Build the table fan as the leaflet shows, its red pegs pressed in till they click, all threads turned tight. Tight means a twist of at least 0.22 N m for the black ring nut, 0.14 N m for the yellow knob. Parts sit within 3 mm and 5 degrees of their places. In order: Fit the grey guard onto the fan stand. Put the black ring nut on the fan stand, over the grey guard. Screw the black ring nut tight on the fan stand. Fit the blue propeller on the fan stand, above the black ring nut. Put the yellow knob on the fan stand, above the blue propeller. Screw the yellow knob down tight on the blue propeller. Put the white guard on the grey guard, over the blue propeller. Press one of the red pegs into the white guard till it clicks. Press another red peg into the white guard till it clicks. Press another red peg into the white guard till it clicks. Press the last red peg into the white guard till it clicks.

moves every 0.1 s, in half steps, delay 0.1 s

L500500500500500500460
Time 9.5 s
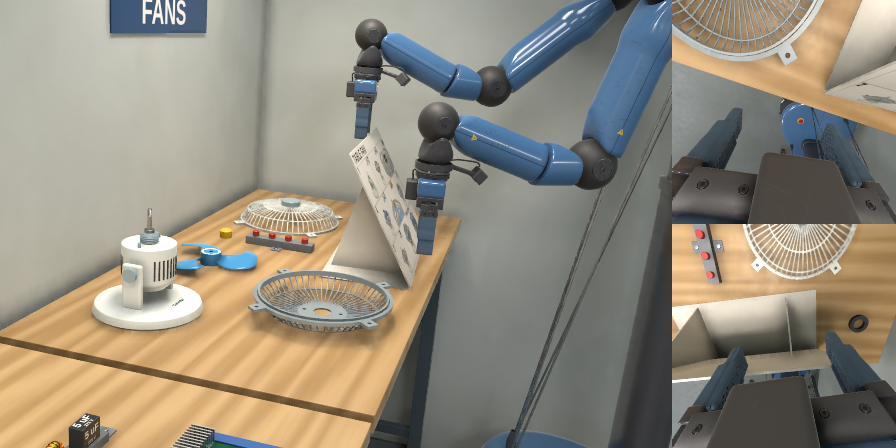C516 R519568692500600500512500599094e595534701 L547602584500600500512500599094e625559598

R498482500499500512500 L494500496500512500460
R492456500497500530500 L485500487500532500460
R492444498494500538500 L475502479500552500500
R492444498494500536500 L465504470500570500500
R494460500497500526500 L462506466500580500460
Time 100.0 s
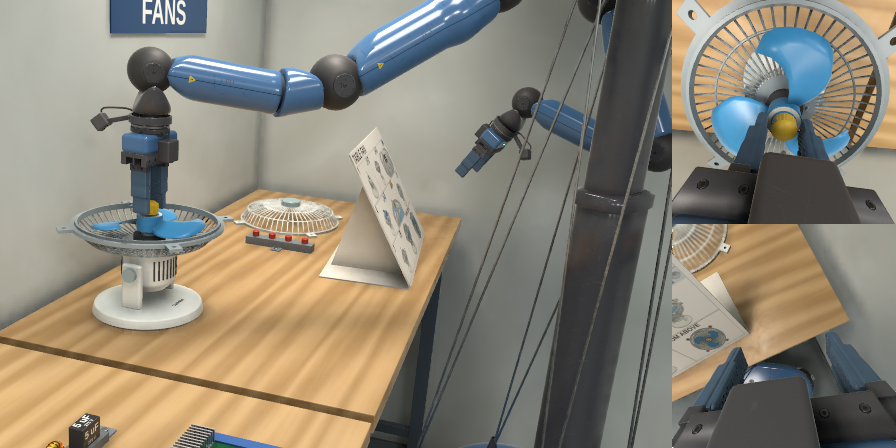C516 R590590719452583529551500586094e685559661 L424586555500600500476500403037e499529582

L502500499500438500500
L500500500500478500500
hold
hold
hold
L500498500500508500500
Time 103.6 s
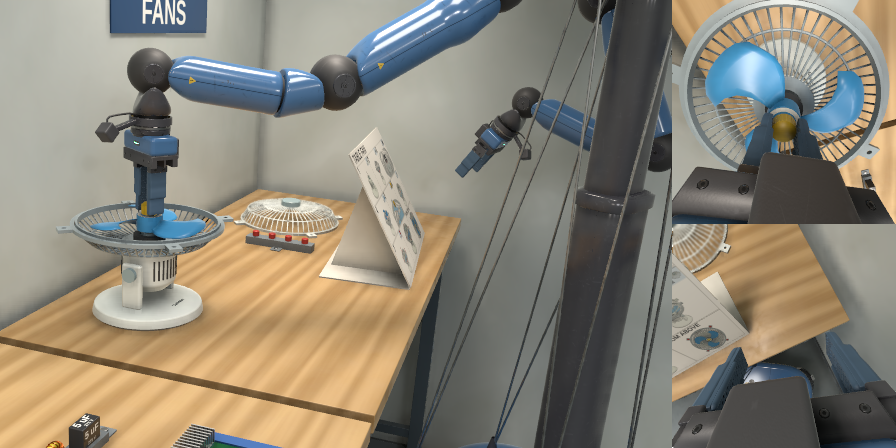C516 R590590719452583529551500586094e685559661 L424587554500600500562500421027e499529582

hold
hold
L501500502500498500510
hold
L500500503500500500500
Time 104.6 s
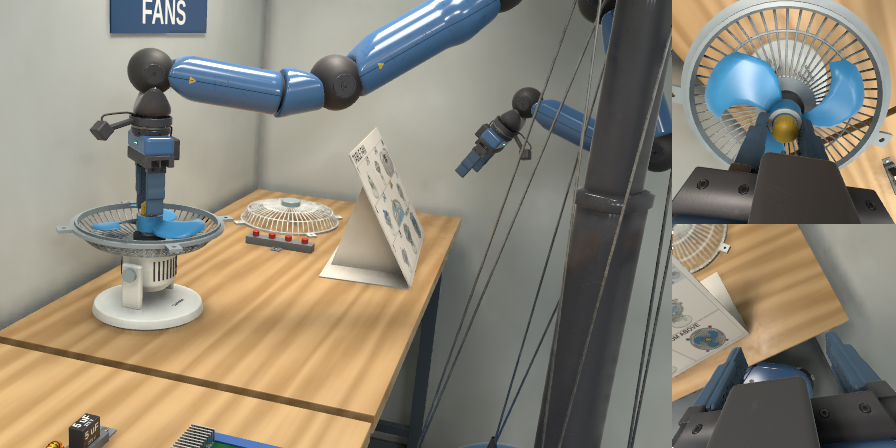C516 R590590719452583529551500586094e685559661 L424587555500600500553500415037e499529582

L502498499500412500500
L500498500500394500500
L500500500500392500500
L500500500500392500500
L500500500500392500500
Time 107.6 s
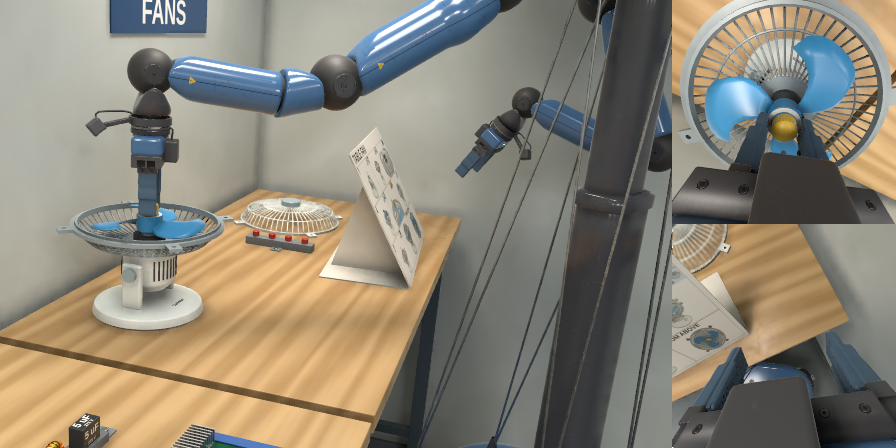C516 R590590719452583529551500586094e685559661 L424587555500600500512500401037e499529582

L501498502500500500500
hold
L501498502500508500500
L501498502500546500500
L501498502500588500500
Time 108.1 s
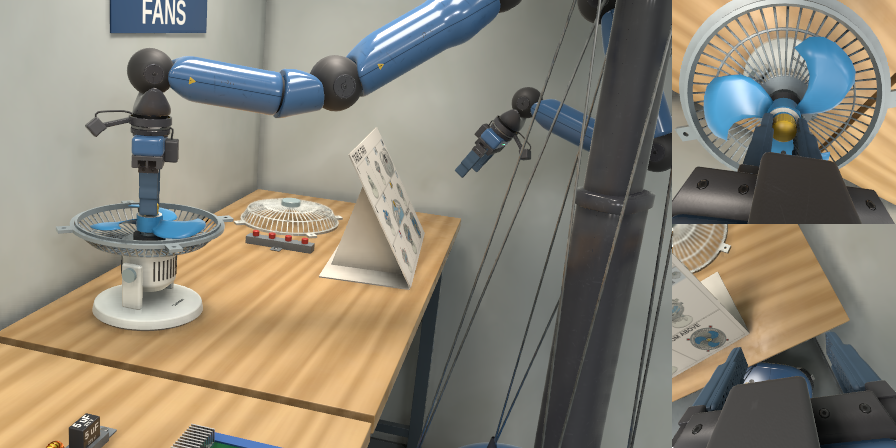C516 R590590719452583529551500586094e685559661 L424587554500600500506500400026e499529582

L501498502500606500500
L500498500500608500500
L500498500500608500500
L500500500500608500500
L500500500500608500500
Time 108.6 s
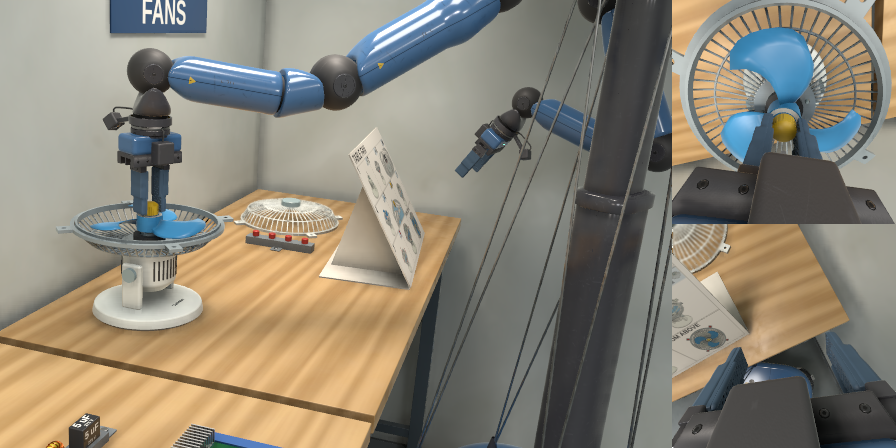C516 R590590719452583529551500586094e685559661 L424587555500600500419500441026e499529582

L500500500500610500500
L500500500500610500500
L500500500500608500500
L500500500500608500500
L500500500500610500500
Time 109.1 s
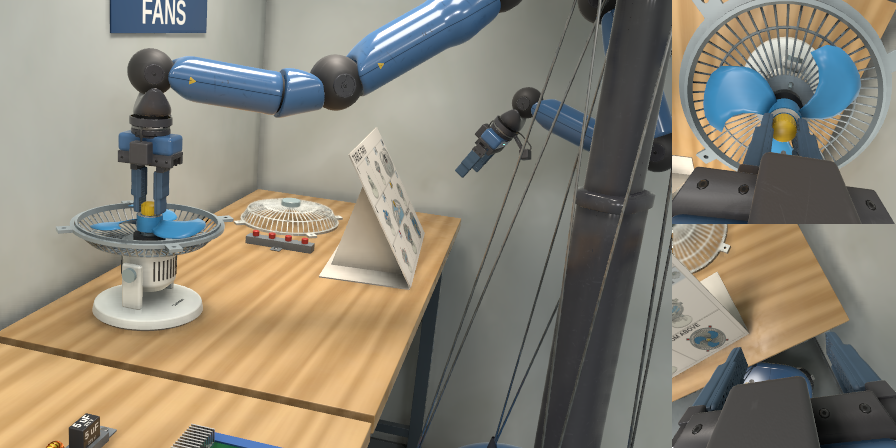C516 R590590719452583529551500586094e685559661 L424587555500600500405500531026e499529582

L499500498500608500500
L497500500500608500500
L497500500500608500500
L498500501500608500500
L498500501500608500500
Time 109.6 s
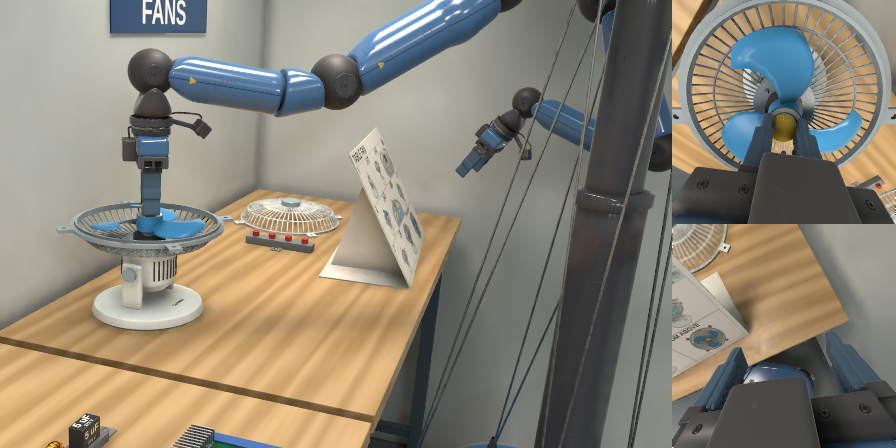C516 R590590719452583529551500586094e685559661 L425587554500600500479500598026e499529582

L498500501500610500500
L498500501500610500500
L498500501500608500500
L498500501500608500500
L498500501500608500500
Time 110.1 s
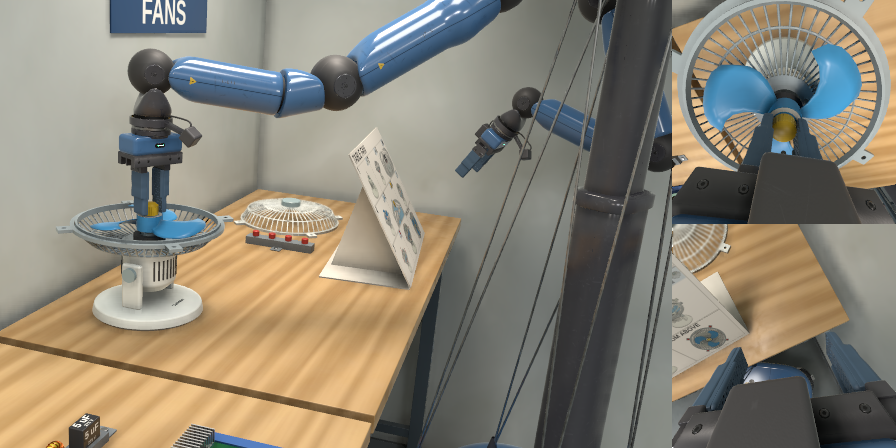C516 R590590719452583529551500586094e685559661 L425587554500600500574500567026e499529582

L498500501500608500500
L500500503500610500500
L500500503500610500500
L500500503500608500500
L500500503500608500500
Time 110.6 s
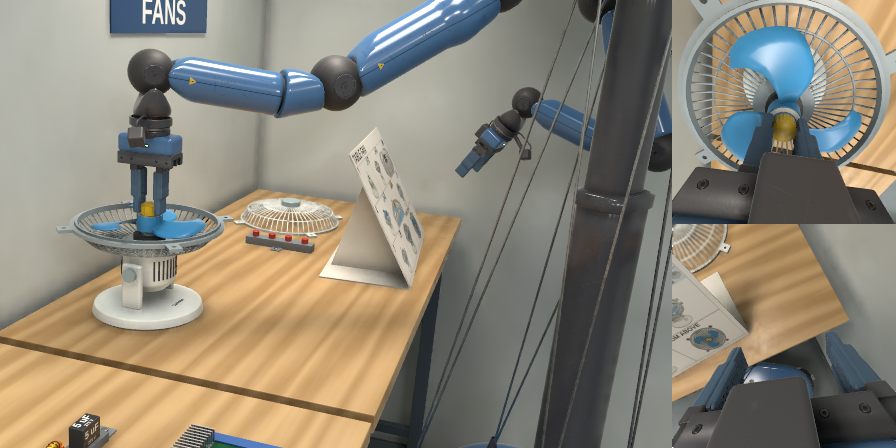C516 R590590719452583529551500586094e685559661 L424587554500600500595500470026e499529582

L500500503500602500500
L500500503500564500500
hold
hold
hold
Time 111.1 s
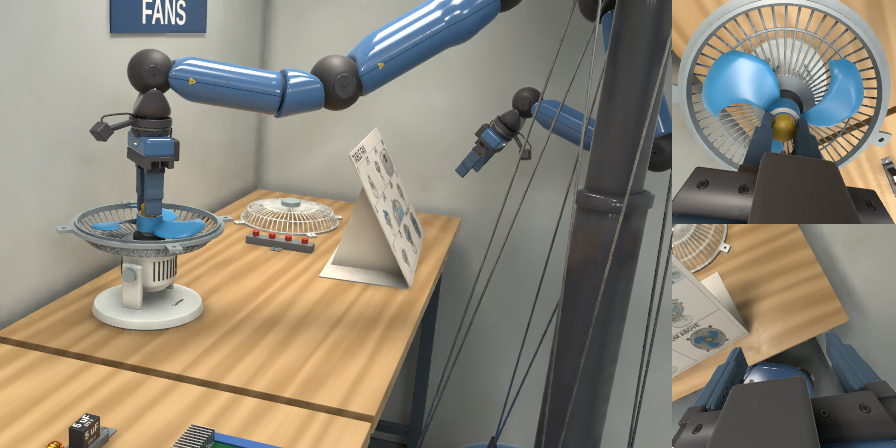C516 R590590719452583529551500586094e685559661 L424587554500600500554500416026e499529582

L501500502500500500511
hold
hold
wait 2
L500498500
L500498500500476500500
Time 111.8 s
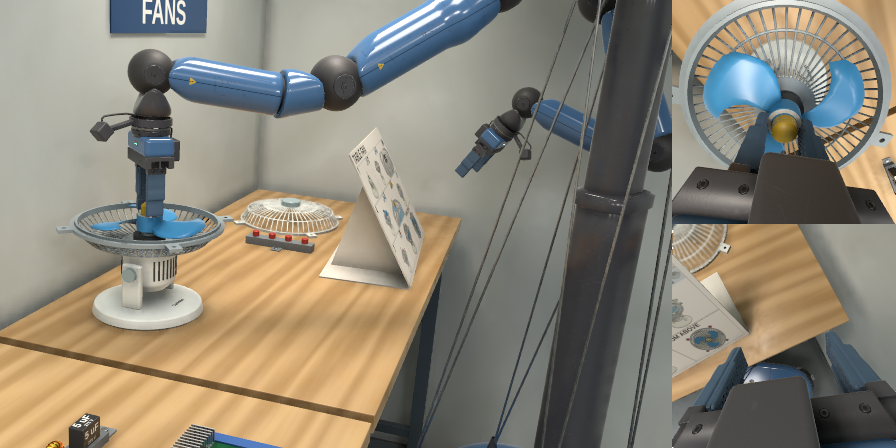C516 R590590719452583529551500586094e685559661 L424587555500600500553500415037e499529582

L500500500500436500500
L500500500500412500500
L500498500500404500500
L500498500500402500500
L500500500500402500500
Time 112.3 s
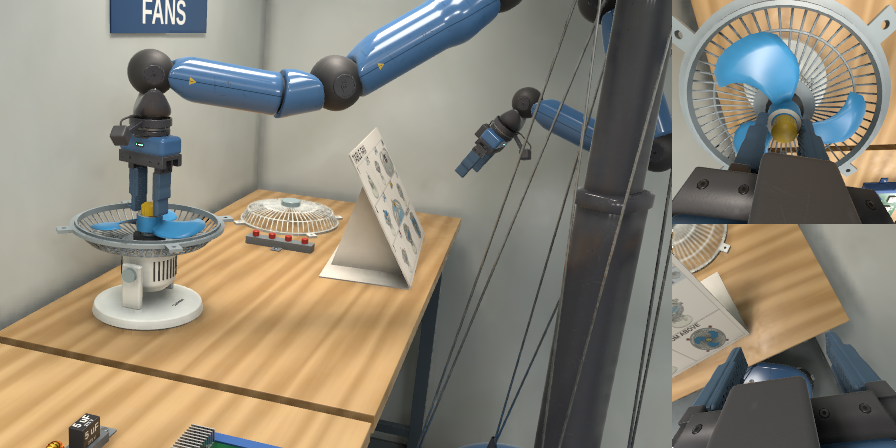C516 R590590719452583529551500586094e685559661 L424587555500600500592500460037e499529582

L502500499500402500500
L502500499500402500500
L500500500500402500500
L500500500500404500500
L500498500500404500500
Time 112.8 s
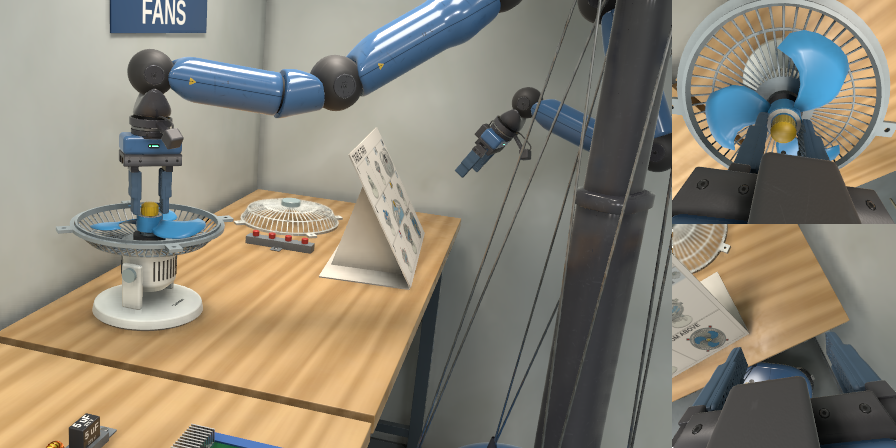C516 R590590719452583529551500586094e685559661 L424587554500600500586500551037e499529582

L500498500500402500500
L500498500500424500478
L500500500500464500500
hold
hold
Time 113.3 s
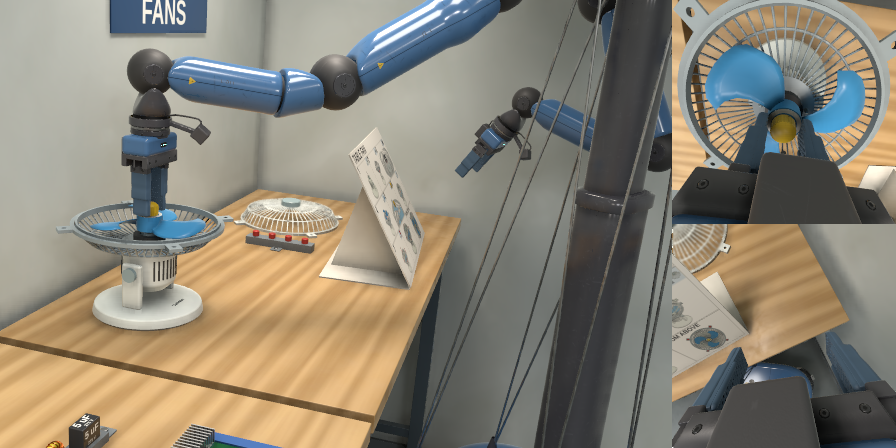C516 R590590719452583529551500586094e685559661 L424587554500600500531500595032e499529582

hold
hold
L500498500500524500500
L500500500500562500500
L500500500500588500500
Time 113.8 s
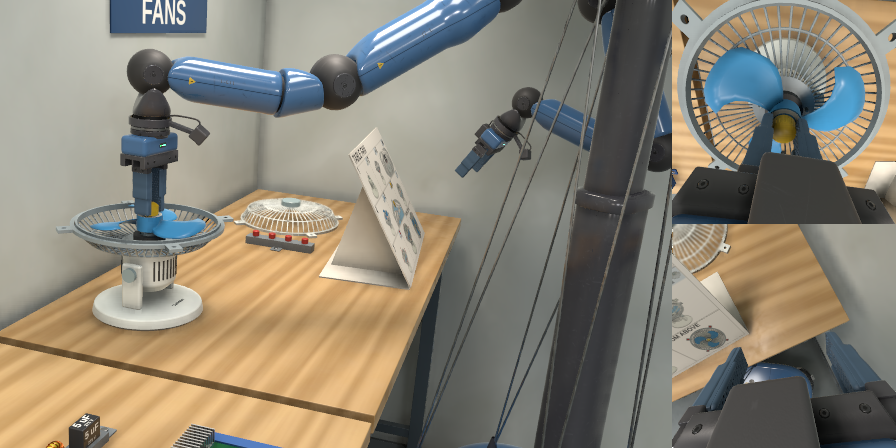C516 R590590719452583529551500586094e685559661 L424587554500600500544500590026e499529582

L500500500500598500500
L500500500500598500500
L500500500500598500500
L500500500500598500500
L500500500500598500500
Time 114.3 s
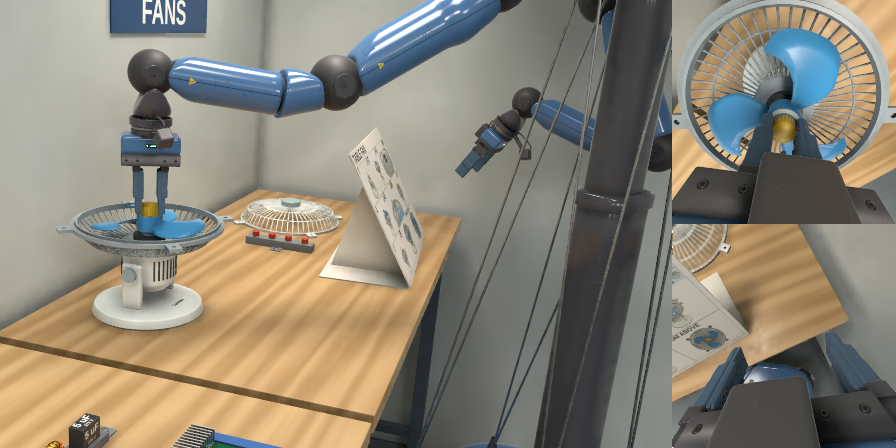C516 R590590719452583529551500586094e685559661 L424587555500600500598500518026e499529582

L500500500500598500500
L500500500500598500500
L499500498500598500500
L499500498500598500500
L498500501500580500500
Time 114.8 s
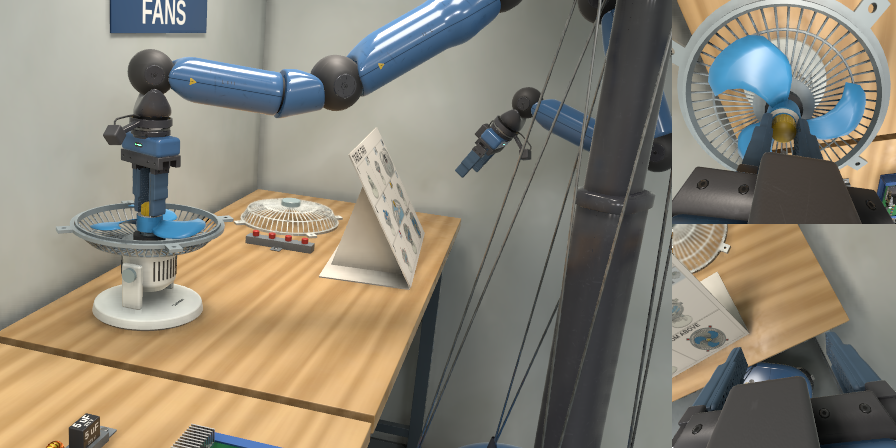C516 R590590719452583529551500586094e685559661 L424587554500600500574500433028e499529582

L501500502500540500500
hold
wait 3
L500500500500502500517
hold
hold
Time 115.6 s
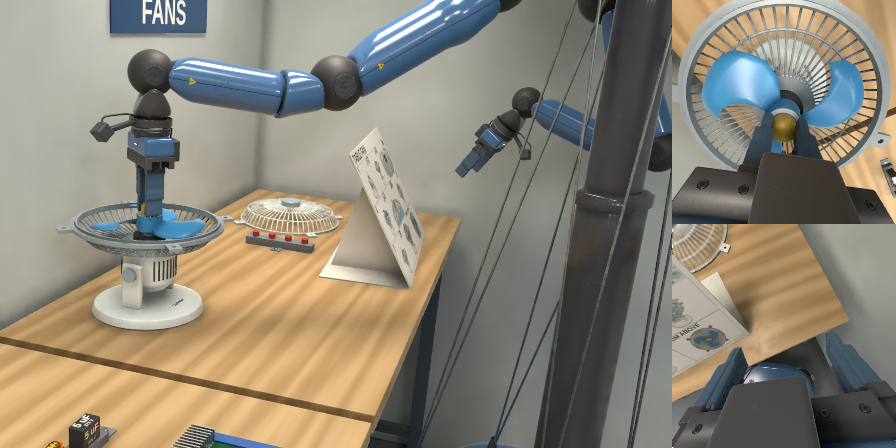C516 R590590719452583529551500586094e685559661 L424587554500600500555500416027e499529582

hold
L500498500
hold
hold
hold
L500470503500500500529
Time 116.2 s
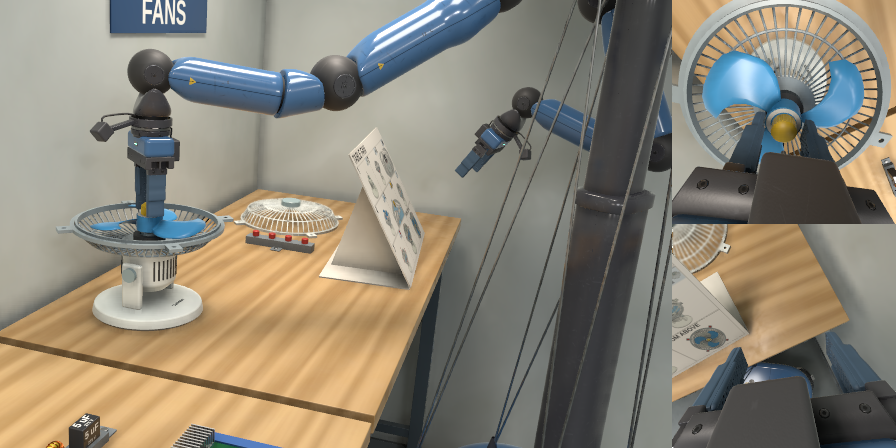C516 R590590719452583529551500586094e685559661 L424587554500600500554500416044e499529582

L501444512
L501444553502502499500
L503462599504502495500
L506484624503502493500
L509502632503502493500
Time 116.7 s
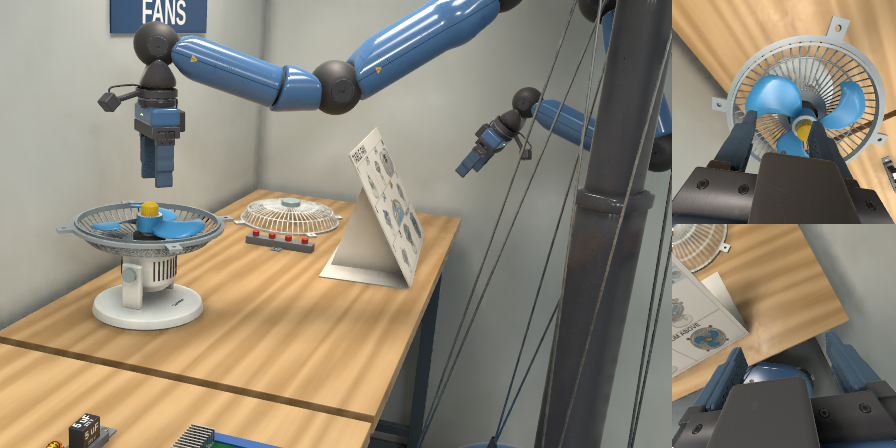C516 R590590719452583529551500586094e685559661 L425576569502600501553500415069e499531587

L510514631504502495500
L514520628505504496500
L517522626503504500500
L520520626504502505500
L524520626505502504500
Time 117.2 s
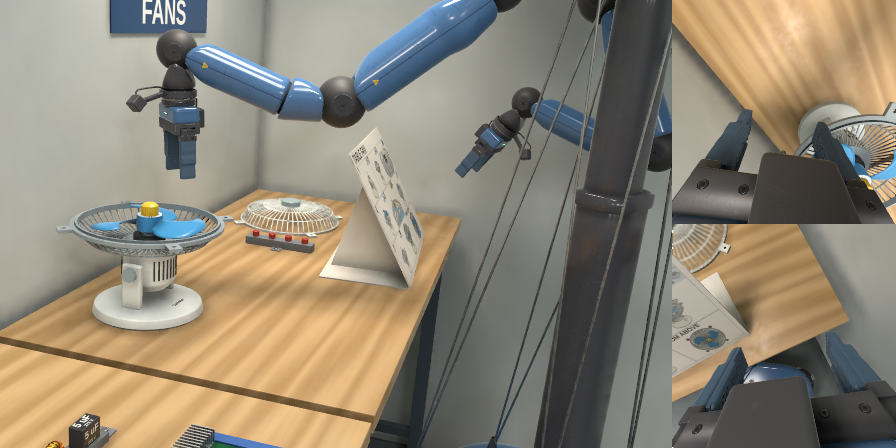C516 R590590719452583529551500586094e685559661 L428581606504600503551501414073e503540605

L529520625506502498500
L533522624506502495500
L536522625506504491500
L542522623505504486500
L547520619504502485500
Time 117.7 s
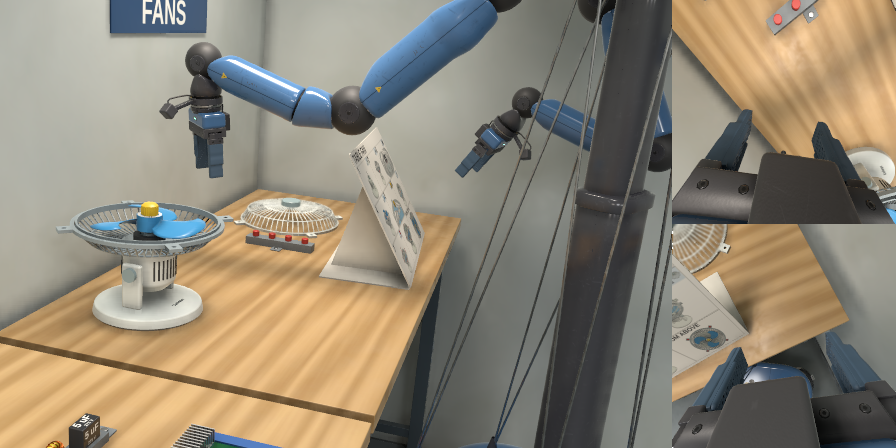C516 R590590719452583529551500586094e685559661 L437587641508599508548503413073e509545619

L551520619502502486500
L553520617502502486500
L556520615503502490500
L559518615504504495500
L562520613505504494500
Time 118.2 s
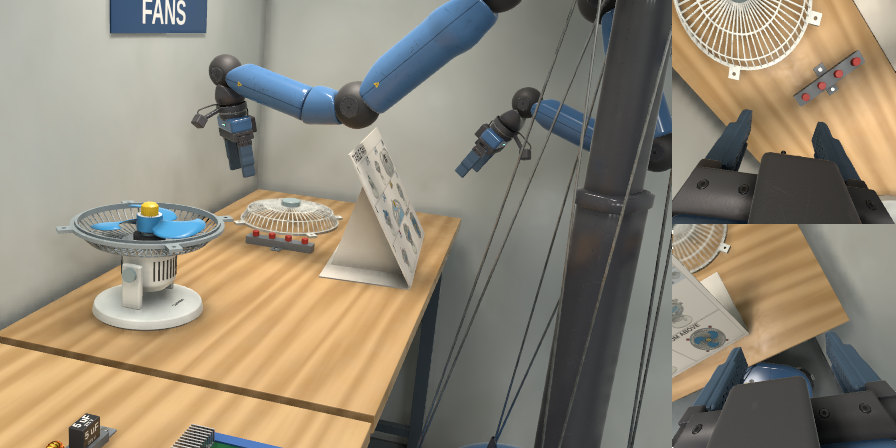C516 R590590719452583529551500586094e685559661 L452593674520598510547499412073e512544634

L565520611505502494500
L567518607504502495500
L568518608504502495500
L571520604505502494500
L567524592505502494500
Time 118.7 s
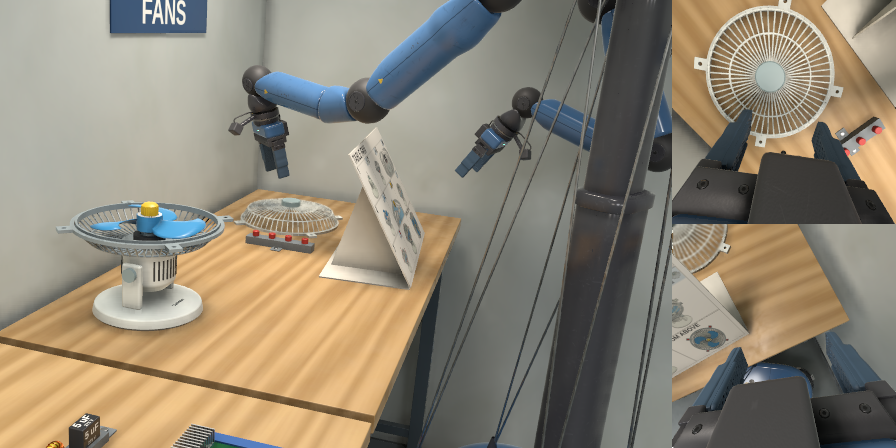C516 R590590719452583529551500586094e685559661 L471598705525596512544500410073e519542647

L542534558
L515542521
L503530500
hold
L499500498
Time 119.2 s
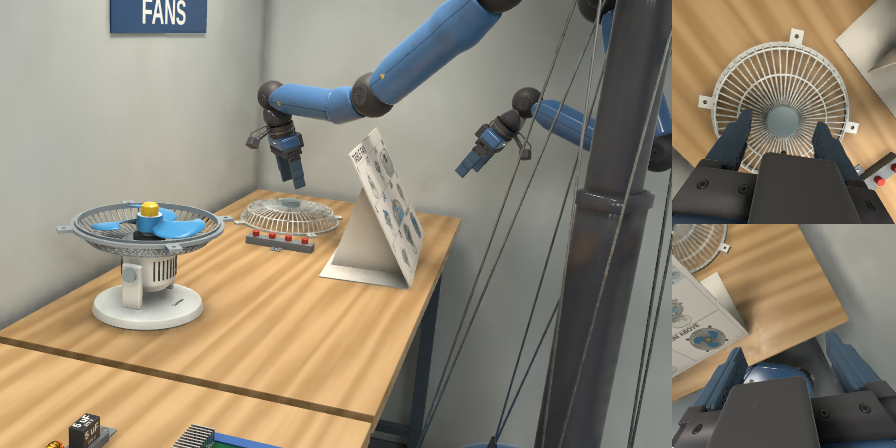C516 R590590719452583529551500586094e685559661 L479607715528595513544500410073e521540654

hold
L500502500
L502518499
L500534497
L500542497500502500500
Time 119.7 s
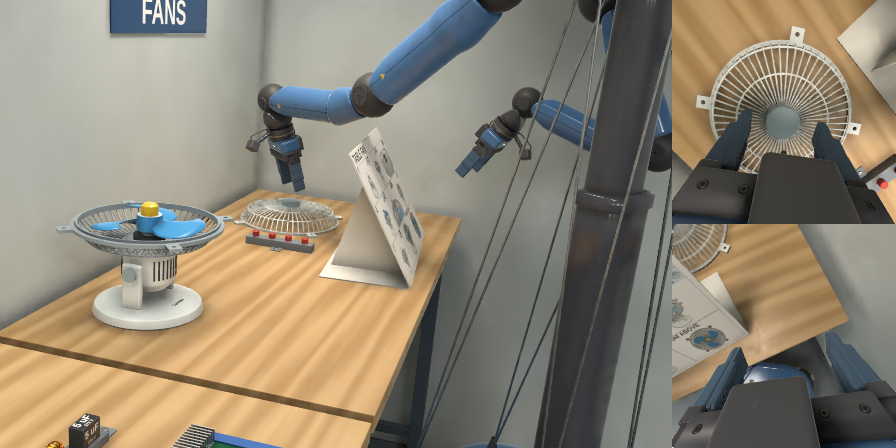C516 R590590719452583529551500586094e685559661 L479610715528595514544500410073e521540654

L499540498
L500534500500500500500
L500526500
L500512500
hold
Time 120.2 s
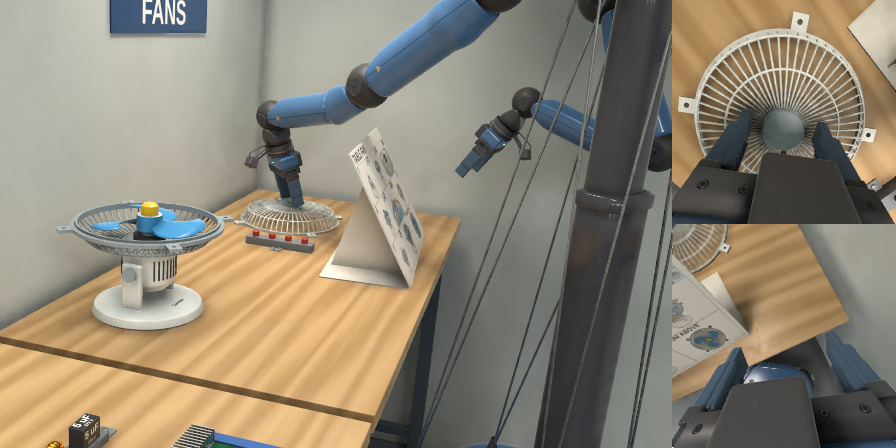C516 R590590719452583529551500586094e685559661 L479619715528595513543500410073e518535656

hold
L500500500500500500462
L500500500
hold
hold
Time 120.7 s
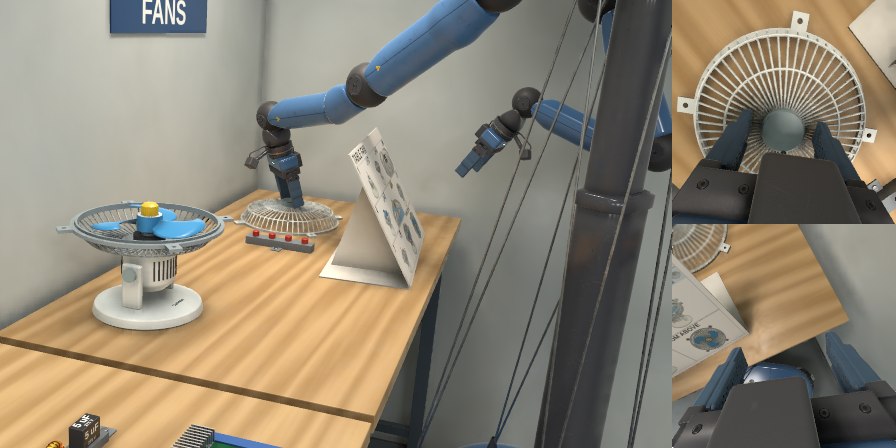C516 R590590719452583529551500586094e685559661 L479619715528595513543500410071e518535657

hold
hold
hold
hold
L500472500500498500500
L501444502498492501500
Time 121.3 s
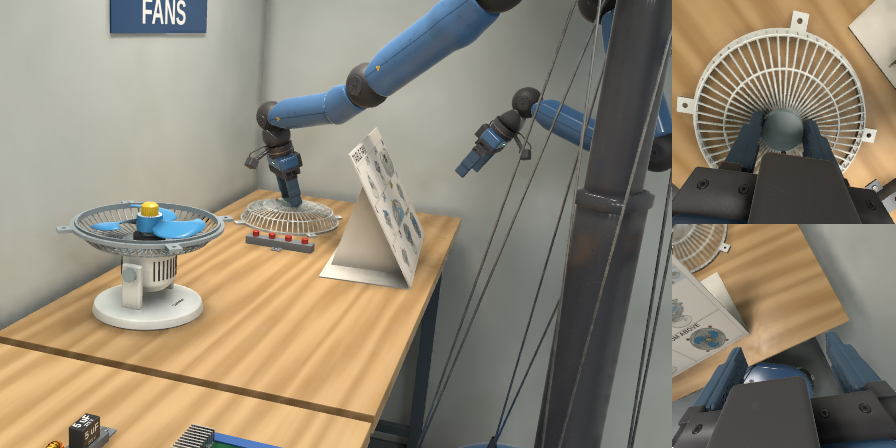C516 R590590719452583529551500586094e685559661 L479618715528595513543500410048e518535657

L501422509497474502500
L505404516498454504500
L508396521498442504500
L509396526497438502500
L507394527498438501500
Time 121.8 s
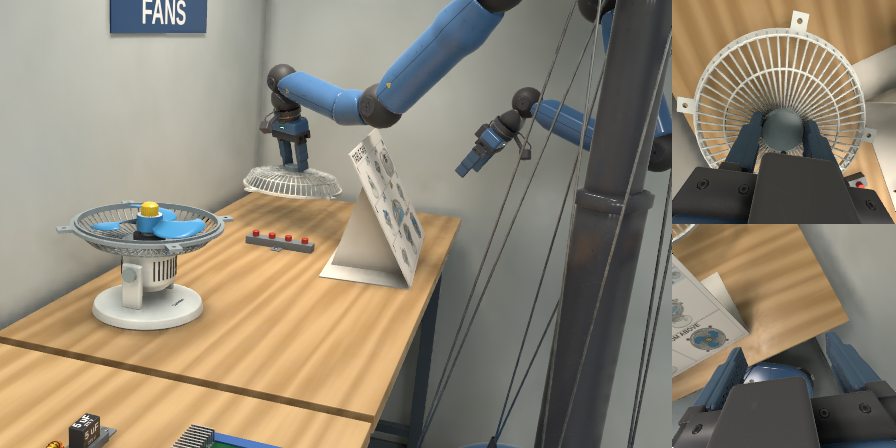C516 R590590719452583529551500586094e685559661 L480594719518596520574500432048e526545652

L505394528502438499500
L505396528504440499500
L504400526504442499500
L505418521505452496500
L505442514505466496500
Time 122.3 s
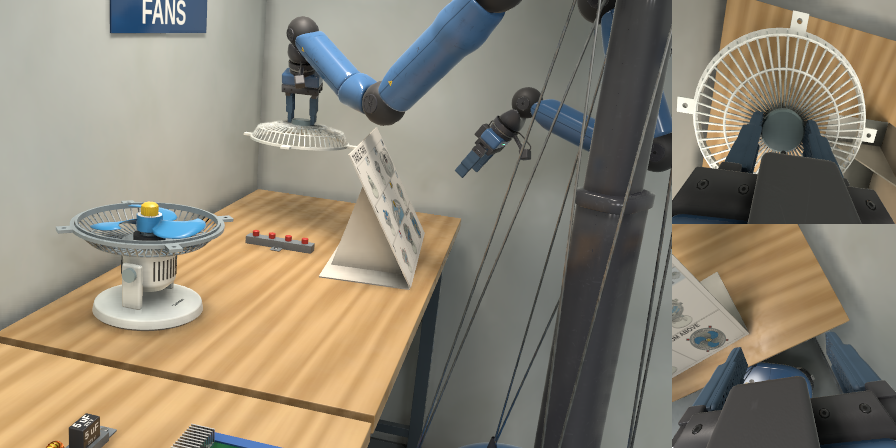C516 R590590719452583529551500586094e685559661 L481566726504596529599501483048e528544655

L501468509503482500500
hold
hold
hold
L502500499
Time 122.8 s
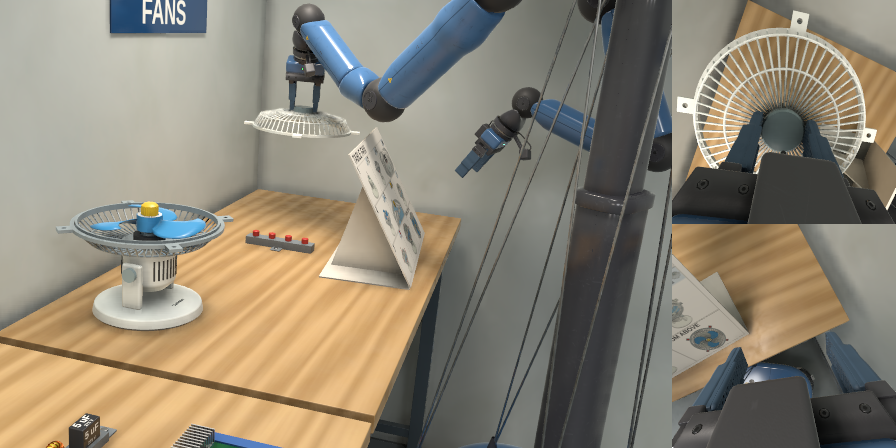C516 R590590719452583529551500586094e685559661 L482560728500595531600501495048e528542657

hold
B499501501
B498505504
B496511509
B494517514
L495498493502500499500 B491523519
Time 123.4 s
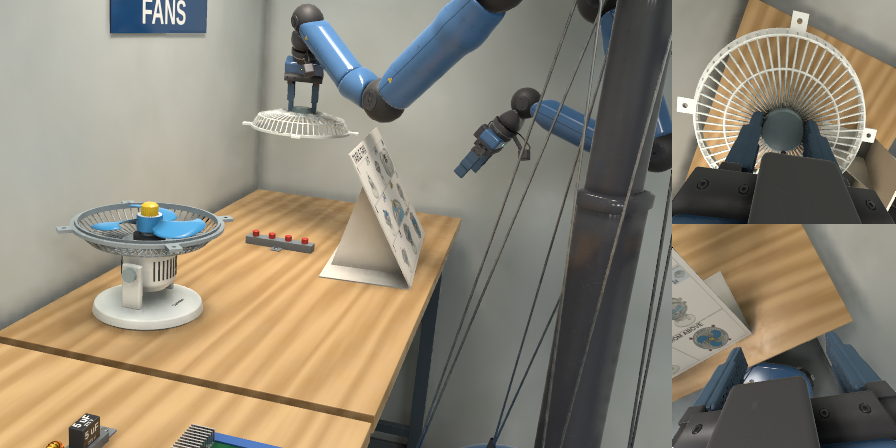C516 R588591717451583528550500587094e683559660 L480560725500595530600501496048e527542654

B489528524
B487533528
B486537531
B484540533
L501498497 B483543536
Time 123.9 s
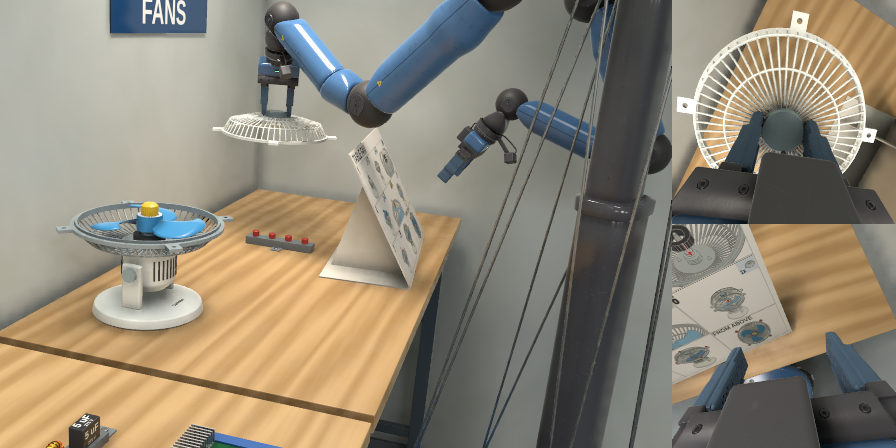C516 R573590696449583523541500591094e674559649 L464560693497595531600501506048e518542628

B482545538
B481547540
B480548541
B480548541
B481547540
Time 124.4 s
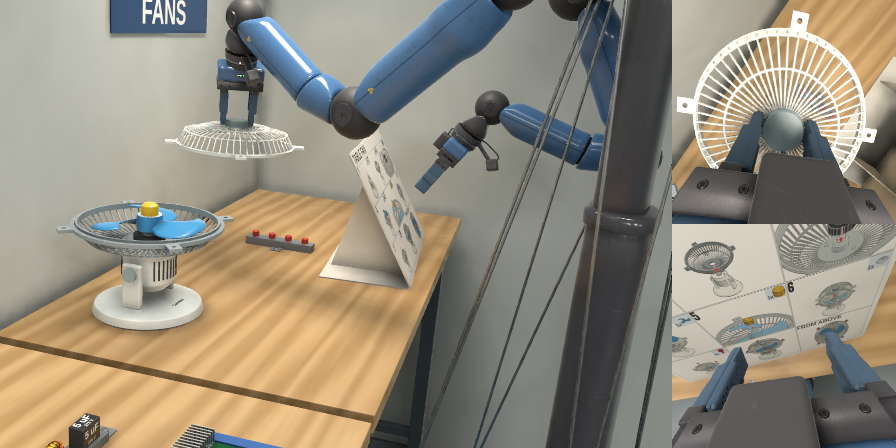C516 R553590662446583515527500596094e661559631 L447560643493595530598501521048e510542586

B482546539
B483544537
B484541535
B485537532
B487534529
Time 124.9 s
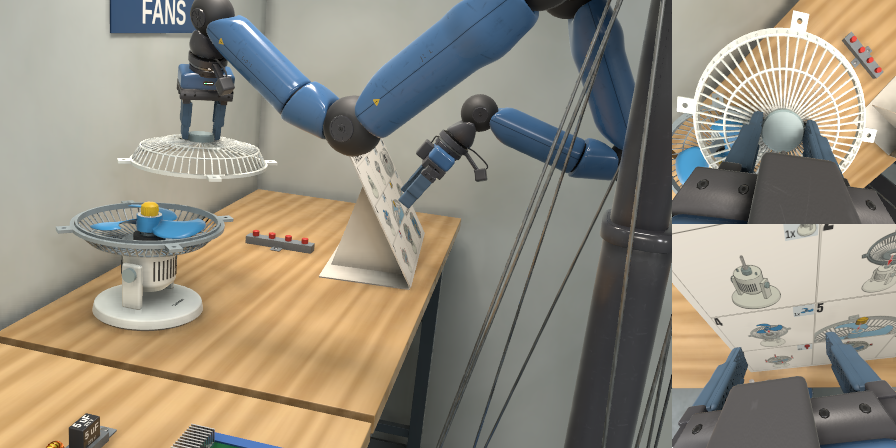C516 R540590626444583507513500599094e650559611 L437560591489595529594501535048e508542545

B489529524
B491524520
B493519516
B495513511
B497507506
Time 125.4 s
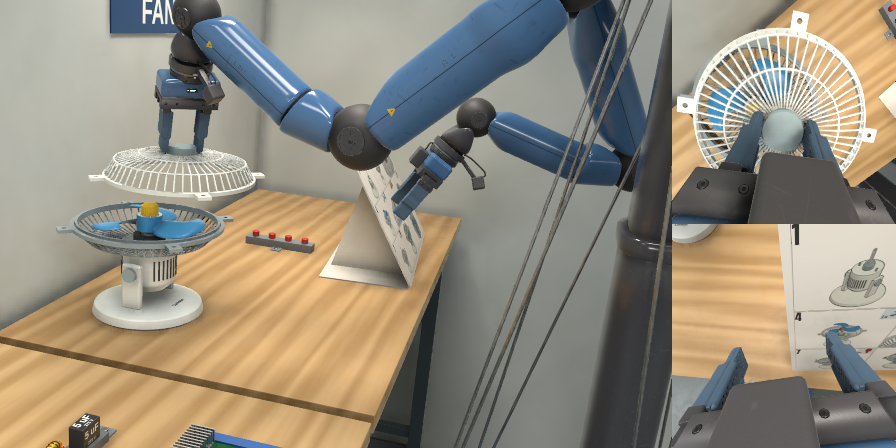C516 R535590603444583502504500600094e646559599 L436560559486595528590501543048e510542520

hold
hold
hold
hold
hold
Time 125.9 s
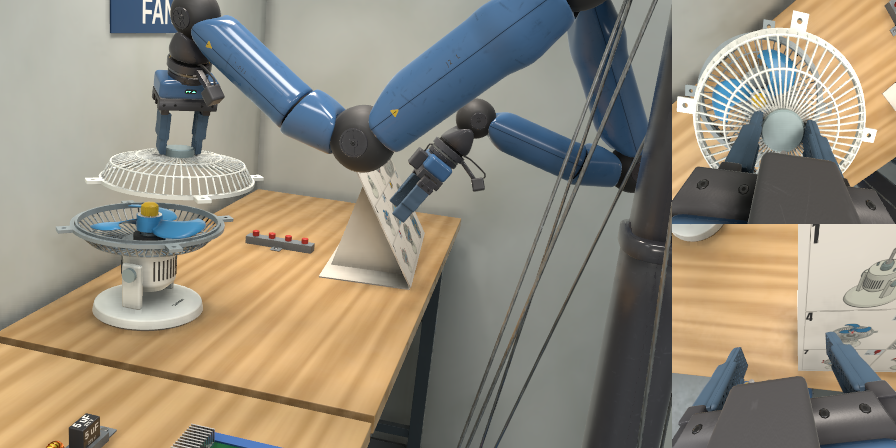C516 R534590601444583501503500600094e645559597 L436560556486595527590501544048e510542517

hold
L483506496500498500500
L463512496500496500500
L449518496500496500500
L443522495500496500500
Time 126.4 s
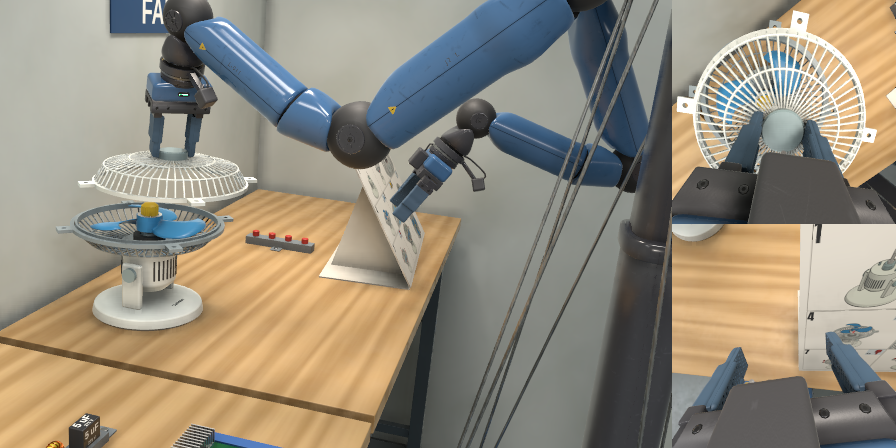C516 R534590601444583502503500600094e645559597 L432562555486595527589501546048e508540517

L459524493500496500500
L483524496
L498514498
hold
L502498500
